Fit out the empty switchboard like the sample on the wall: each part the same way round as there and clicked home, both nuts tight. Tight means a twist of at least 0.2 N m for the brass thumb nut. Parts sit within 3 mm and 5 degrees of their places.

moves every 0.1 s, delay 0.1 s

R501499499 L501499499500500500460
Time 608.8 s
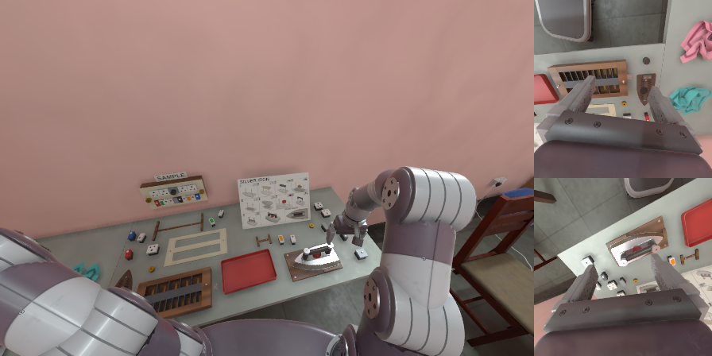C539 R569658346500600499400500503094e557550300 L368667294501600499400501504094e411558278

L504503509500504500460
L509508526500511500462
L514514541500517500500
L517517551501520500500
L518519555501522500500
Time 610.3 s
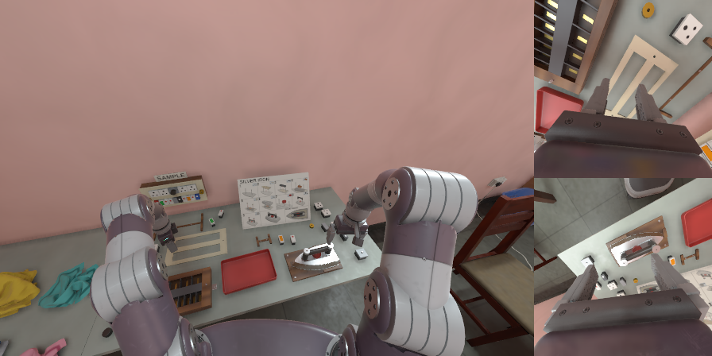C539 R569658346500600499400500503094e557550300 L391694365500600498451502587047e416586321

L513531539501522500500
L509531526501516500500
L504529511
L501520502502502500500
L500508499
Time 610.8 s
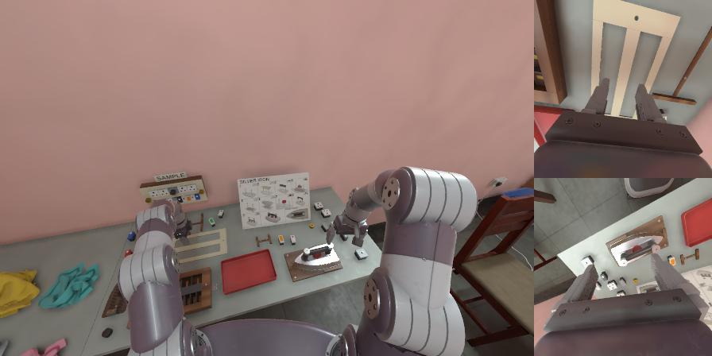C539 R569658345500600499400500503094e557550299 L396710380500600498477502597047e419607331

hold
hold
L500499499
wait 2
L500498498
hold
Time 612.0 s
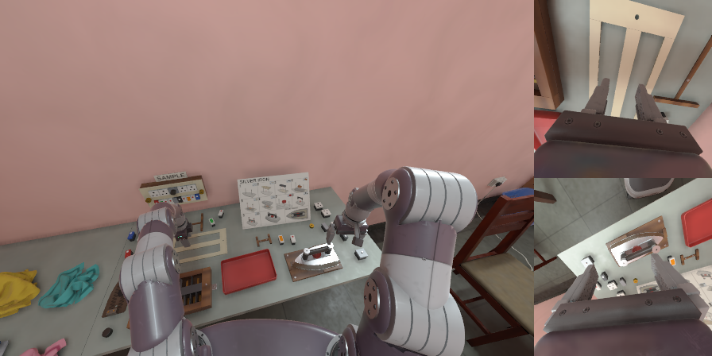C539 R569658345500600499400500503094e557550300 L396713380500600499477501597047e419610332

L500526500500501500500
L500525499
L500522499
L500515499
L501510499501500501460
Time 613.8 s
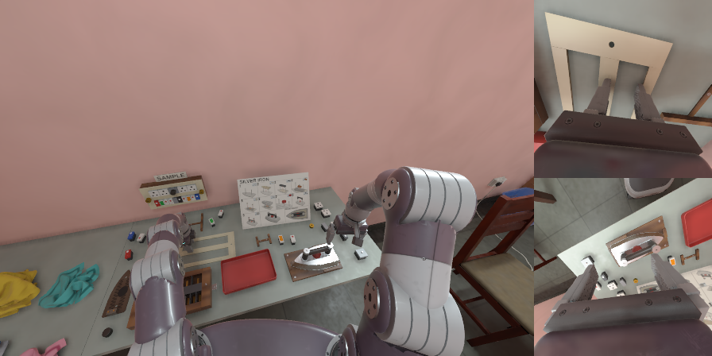C539 R569658346500600499400500503094e556550300 L395728381500600499478501598046e418626333

hold
L501493498
L501475499
L500460500
L500458498
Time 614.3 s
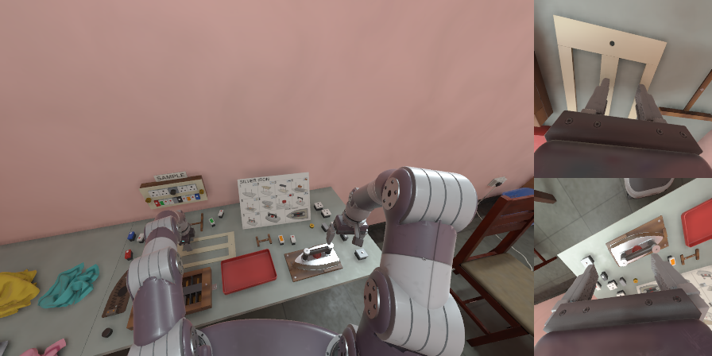C539 R569658345500600499400500503094e557550299 L396721380500600499478501598047e419621332

L500468498
L501484499
hold
hold
L500499499
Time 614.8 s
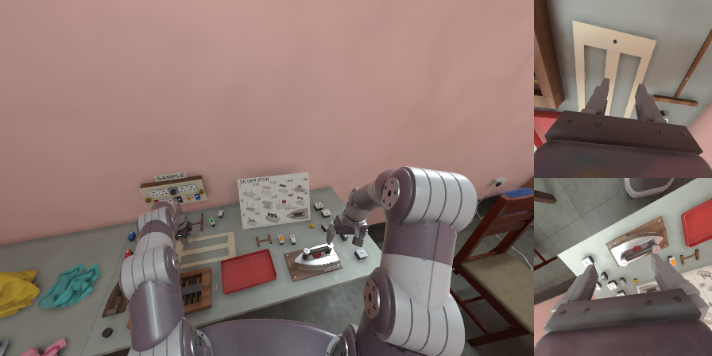C539 R569658345500600499400500503094e557550299 L396711381500600499478501598047e419610332

L507499496
L520498491500501500500
L528498488
L528498488501501500500
L520499490
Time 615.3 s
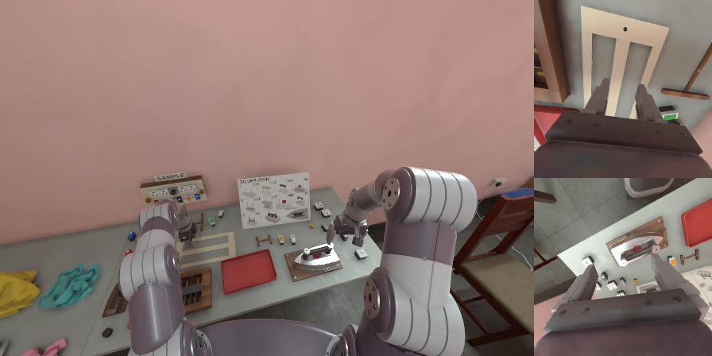C539 R569658345500600499400500503094e557550299 L404711377500600499479501598047e422605332

L509499495
hold
hold
hold
L501508499
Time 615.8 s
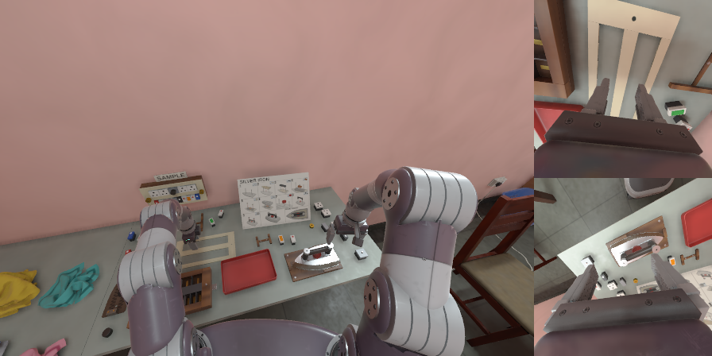C539 R569658345500600499400500503094e557550299 L407711375500600500480500598047e425602331

L501518499499501500500
L501524499
L500525499
L500524499
L500521499
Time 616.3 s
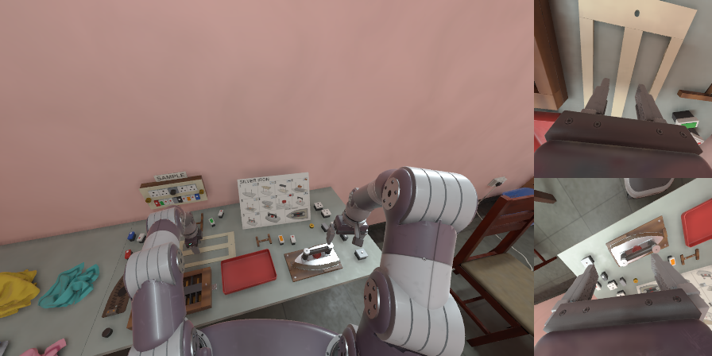C539 R569658345500600499400500503094e557550299 L408722375500600498481502598047e424611333

L501515499
L501510499501500500460
L500505500501500500460
L500502499500500500460
L500500499500500500490
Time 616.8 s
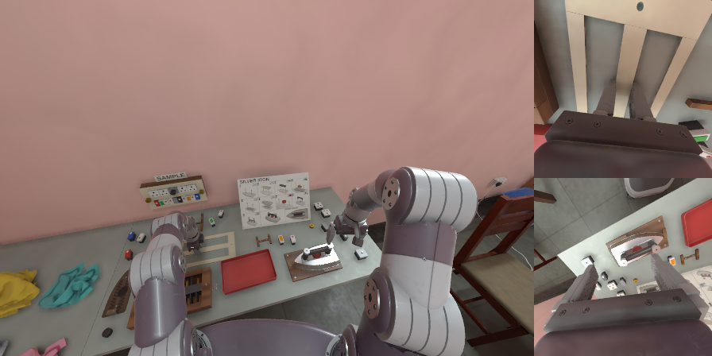C539 R569658345500600499400500503094e557550299 L408729376500600499481501598027e424619333

L500500499500500500490
L500500499500500500490
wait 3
L501485499
L501469498
L503457496500503500500
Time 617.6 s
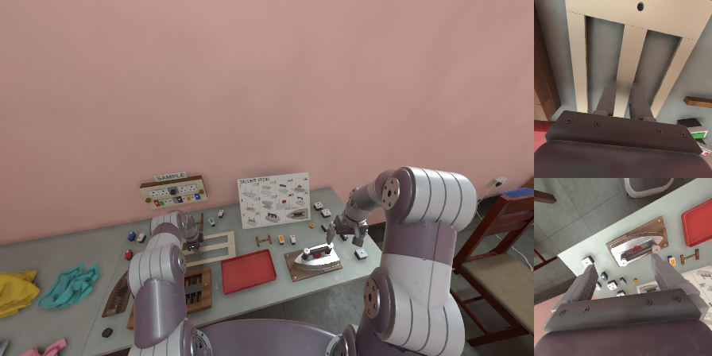C539 R569658345500600499400500503094e557550299 L408725375500600499481501598027e424617333

L508454491499507500500
L517454482499511500500
L524458474499513500500
L525467473499512499500
L520477478499509499500
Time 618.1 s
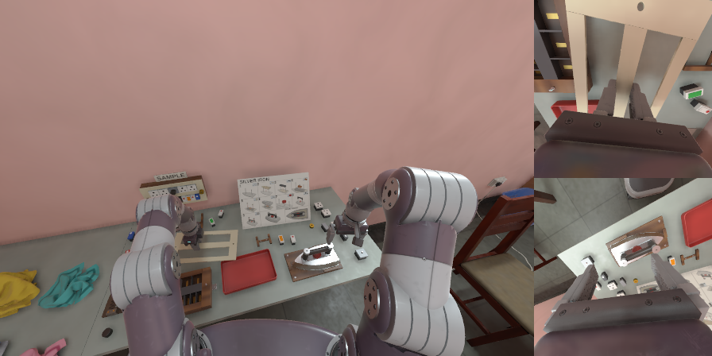C539 R569658345500600499400500503094e557550299 L415703367499600499497501600027e428592328

L512488487
L504495496
hold
hold
B500501501
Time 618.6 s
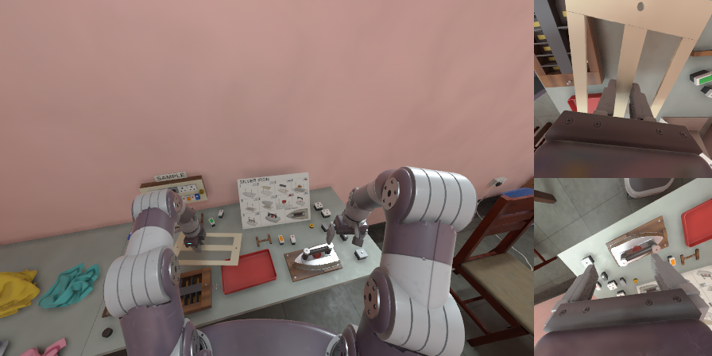C539 R569658345500600499400500503094e557550299 L419699363500600498503502600027e431585325

B496506510
B489516527
B482527544
B477534555
B475537560
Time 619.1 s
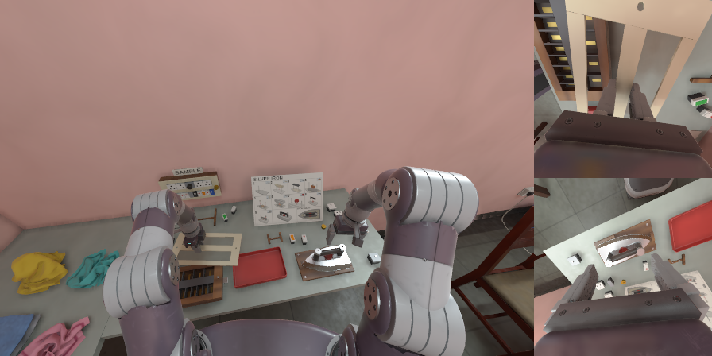C539 R568658345499600499400499503094e557550298 L418699362499600498503502600027e432585326

L499499498 B476534557
L504498499500501500500 B481528547
B487519532
L505497501
hold
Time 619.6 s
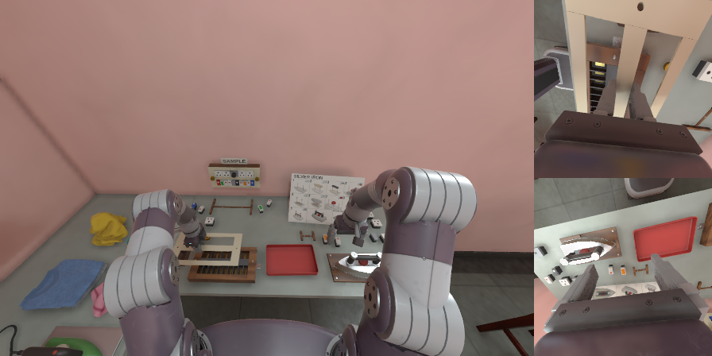C539 R571658346500600499400500503094e559550301 L421699364501600499504501600027e434585326

hold
hold
hold
hold
hold
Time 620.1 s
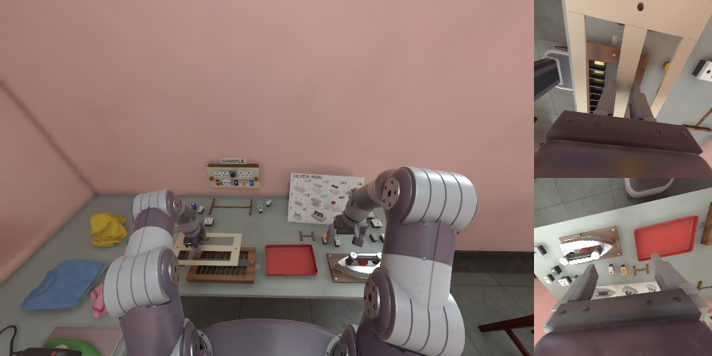C539 R569658345500600499400500503094e557550299 L419699363500600498504502600027e431585325

hold
hold
hold
L519497491
L537498484
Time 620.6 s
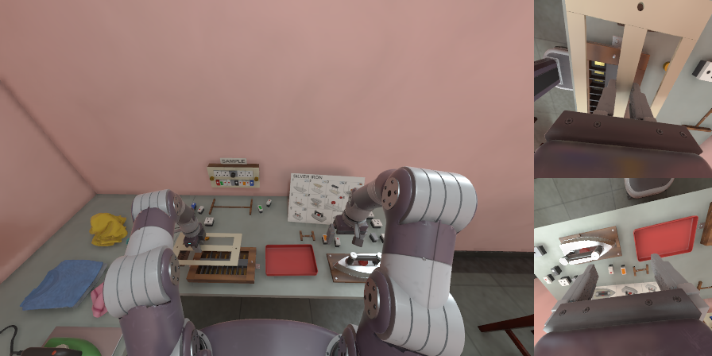C539 R569658345500600499400500503094e557550299 L420699363500600498504502600027e431585325

L543507482501500500500
L539519484
L523526490500500499500
L508527496
L501517499
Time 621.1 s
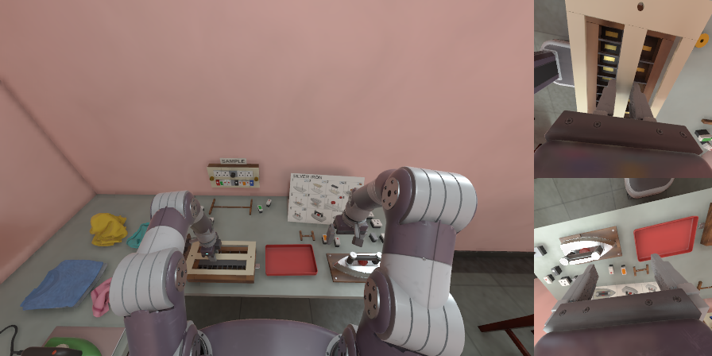C539 R569658346500600499400500503094e556550300 L436707356500600499503501600027e441586326

hold
L500498499
hold
L500500499
L499504499
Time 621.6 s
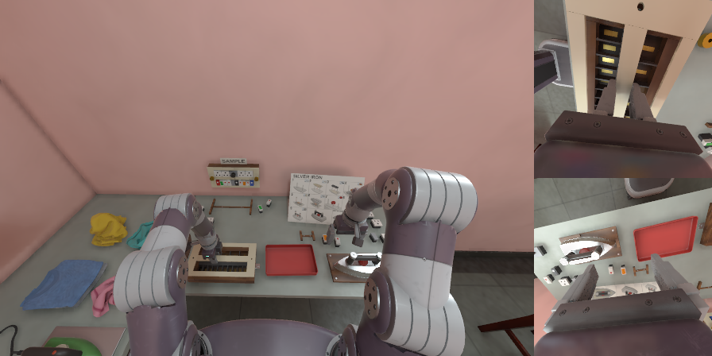C539 R569658346500600499400500503094e556550300 L437710356500600499503501600027e441590327

L499508499
L500509499
L500508499
L500507499
L500506499
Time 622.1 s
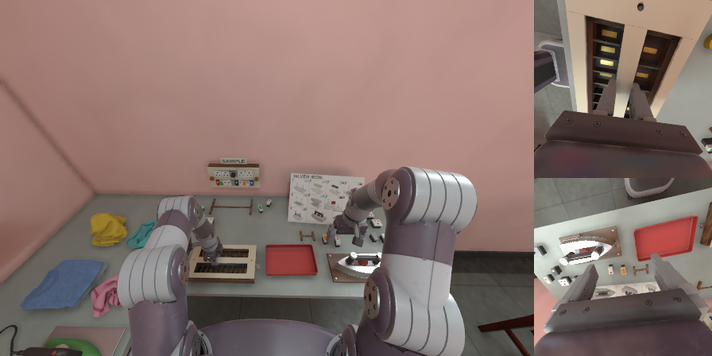C539 R569658345500600499400500503094e557550299 L437715356500600499503501600027e441593328

L500503499
hold
hold
L500501499
L500503499
L500504499
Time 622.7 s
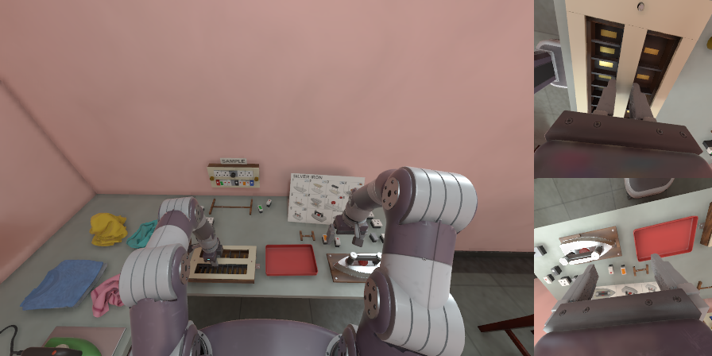C539 R569658345500600499400500503094e557550300 L437717356500600499503501600027e441595329

L501503499500499500511
L501501499
L500500499
hold
L500497499
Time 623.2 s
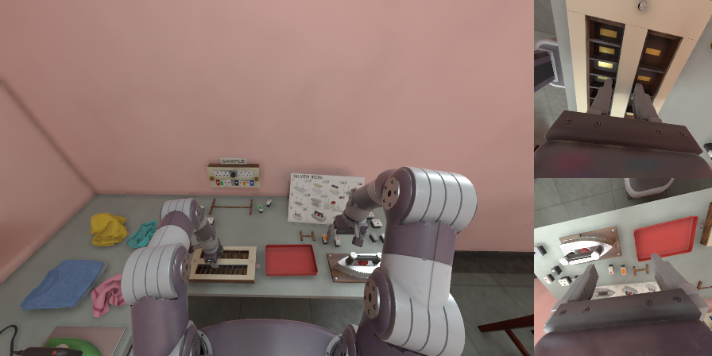C539 R569658345500600499400500503094e557550300 L437719356500600499503501600038e441597330

L500482499
L499468499501498500500
L492463502501485500500
L483466505500470500500
L472474509499461499500
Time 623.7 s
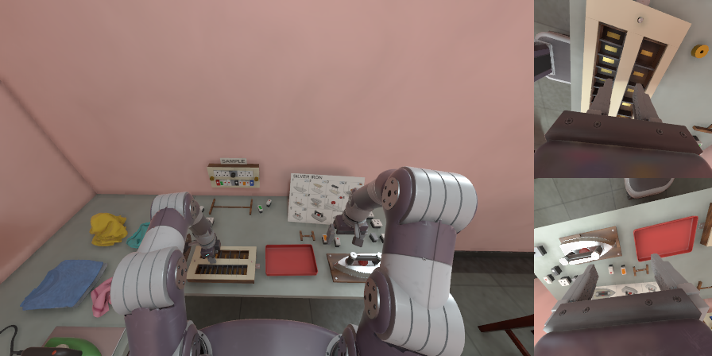C539 R569658345500600499400500503094e556550300 L434706357500600500487500599038e440588326

L464483512499458499500
L463488512500463500500
L470493509500472501500
L483496505500484501500
hold
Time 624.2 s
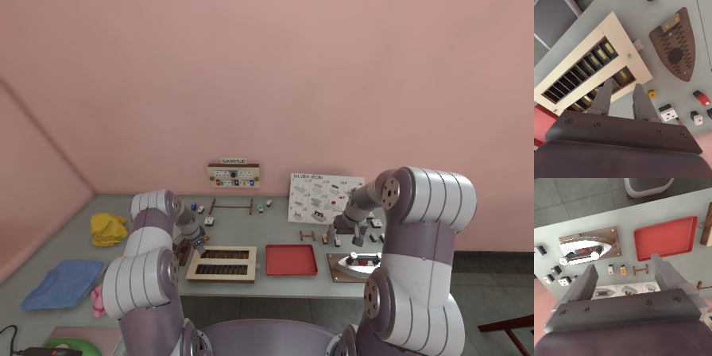C539 R569658345500600499400500503094e557550299 L418699362501600500431501572038e431584324

hold
hold
hold
hold
B503502498
B511508493
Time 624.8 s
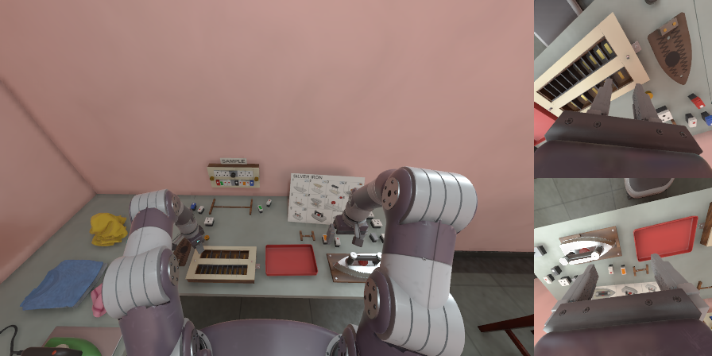C539 R569658345500600499400500503094e557550300 L418699363500600500430500571038e430585325

B522516485
B533523477
B542529471
B548533467
B550534466
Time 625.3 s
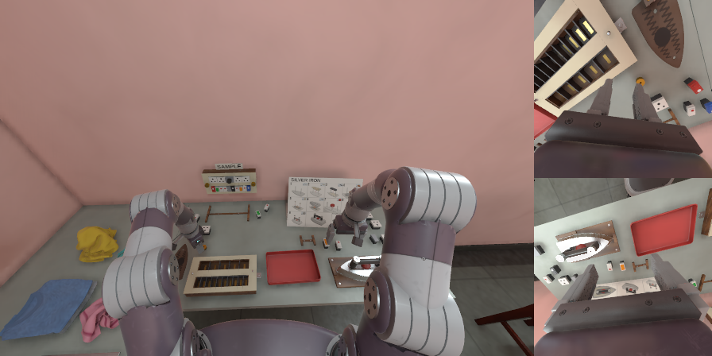C539 R569658346500600500400500503094e556550301 L417699364500600500430500571038e430585326

B549533467
B544530471
B536525475
B527519481
B515510489
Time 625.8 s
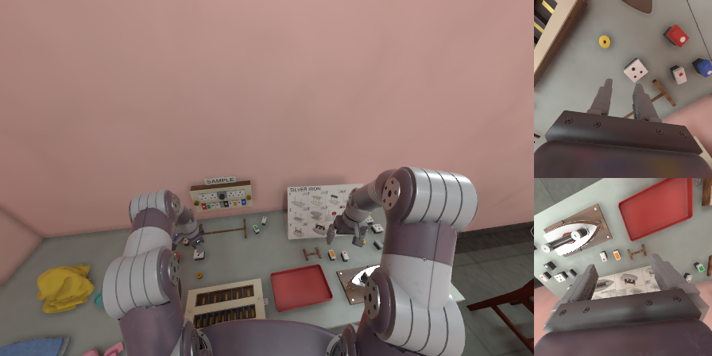C539 R570658345500600499400500503094e557550298 L418699362500600499430501571038e431584323

L502497497
hold
hold
hold
hold
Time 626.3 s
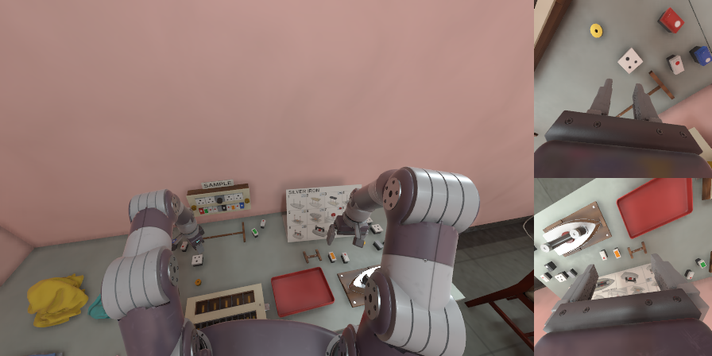C539 R569658345500600500400500503094e556550300 L418698363500600500430500571038e430584325

hold
hold
hold
hold
hold
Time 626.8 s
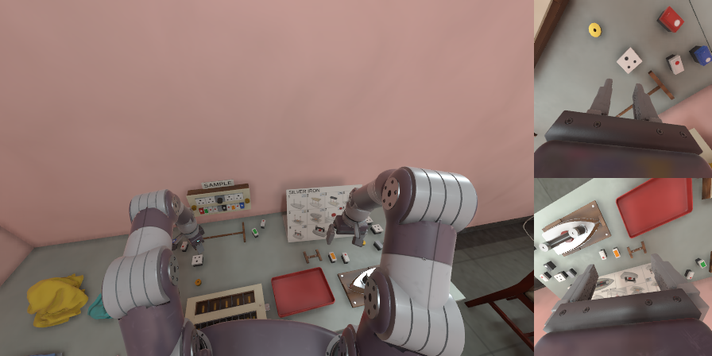C539 R569658345500600499400500503094e557550299 L418699363500600500430500571038e431585324

R505518507500497500460 L483500509500490500500
R510538516500494500460 L465501519500478500500
R513552522500493500460 L452504526500470500500
R514557523501492500481 L448507528500466500500
R515560522501491500500 L451514525501464500500
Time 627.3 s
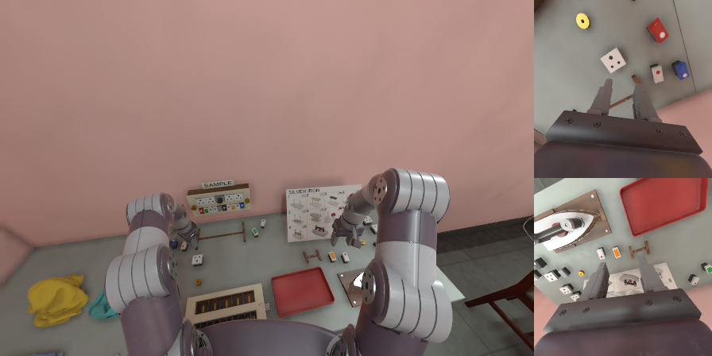C539 R573672351499600498400499496045e561560311 L405700370500600499413501550038e424591327

R516561520501491499500 L459521520501465501500
R514559518502491499500 L477526511501478501500
R511556515502492500500 L493526503
R507546508502495500500 L500516499
R503534501
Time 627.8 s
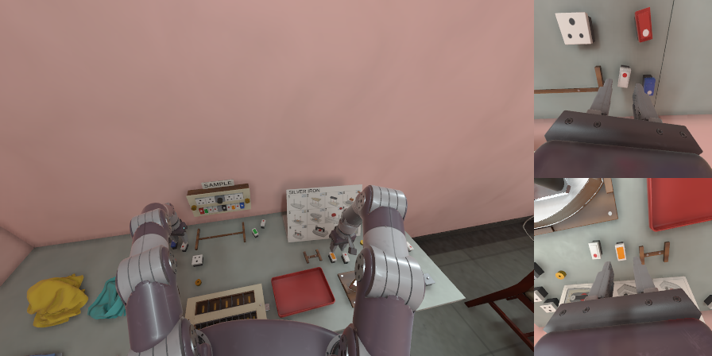C539 R580703362499600499402499480036e569587327 L389711379500600499400500506038e415611330

R501517499
hold
hold
L500499499
R500500499
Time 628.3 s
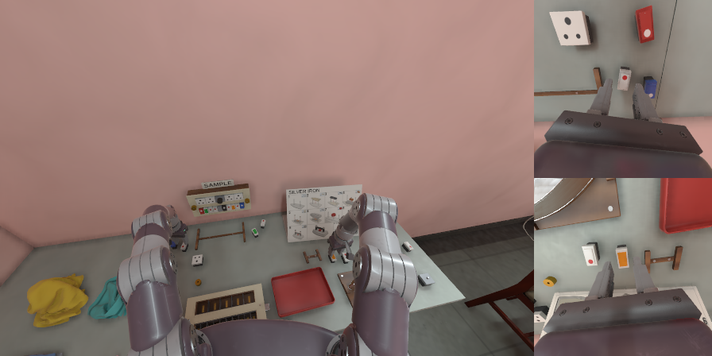C539 R580713362500600500402500478036e570594330 L389713379500600500400500506038e415612330

hold
R500503499500501500500 L500503499500499500500
R501510500500503500500 L499510500500498500500
R501515500500504500500 L499515500500498500500
R501516500500503499500 L500515500
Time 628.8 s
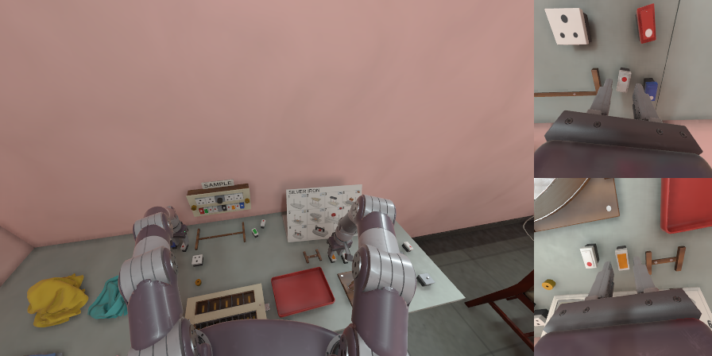C539 R580716363500600500402500481036e570596331 L388716379500600500400500504038e414615331

R500513499500502499500 L500513500
R500509499500501500500 L500509499
R501505499500500500464 L500505499500500500462
hold
R500501499 L501500499
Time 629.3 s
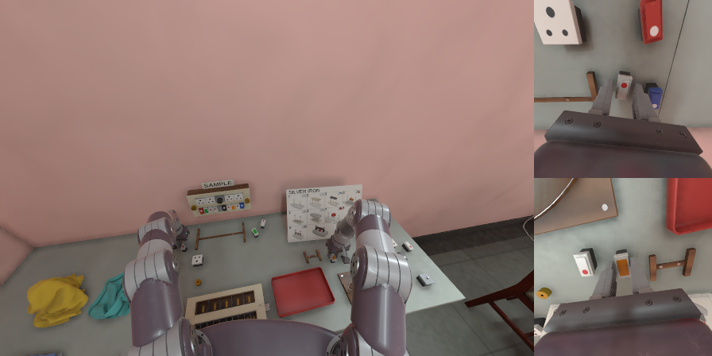C539 R581722363501600499401500483021e570602332 L388722379500600499400500504022e414622331

hold
hold
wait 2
R500484499 L500483499
R498467499 L500467499501497500500
R488459499500504501500 L500463499501487500500
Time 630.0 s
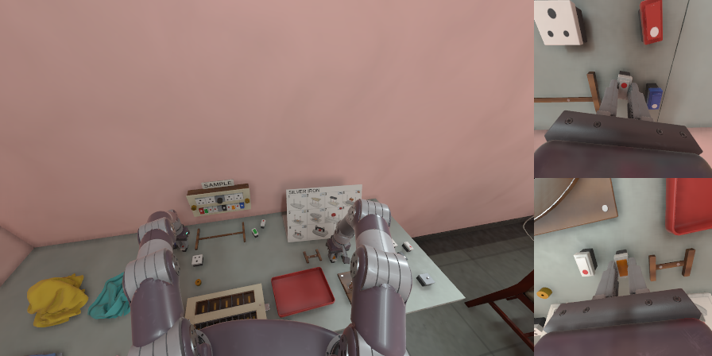C539 R580719363501600500401501483021e570600331 L388720379500600499400500504021e414620331

R475461498500508501500 L501471497500475499500
R459471499500510500500 L500480498499464499500
R445481500499511500500 L500486500500457499500
R438488500499512501500 L500488500500455499500
R437491500500512502500 L500487500500454499500
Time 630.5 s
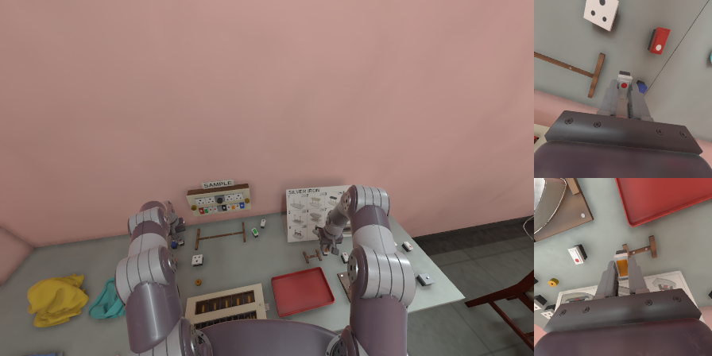C539 R564703363501600500400501497021e558585329 L388706379500600500411500454021e415607330

R438493499500512502500 L501487499500454500500
R440493498499511501500 L501487498500455500500
R448494498500509501500 L501489498500462500500
R460496499500507501500 L501491499500471500500
R478498499500505501500 L502494499500483500500
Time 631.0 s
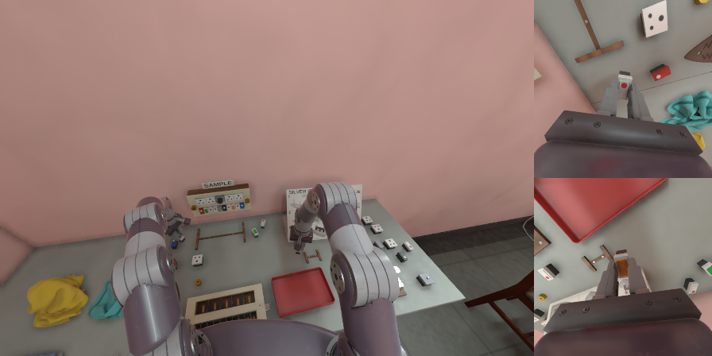C539 R533699363501600499402501517021e538582328 L388700379500600500472500404021e415602329

R493499499
R500499499500500501500
L501499499
hold
hold
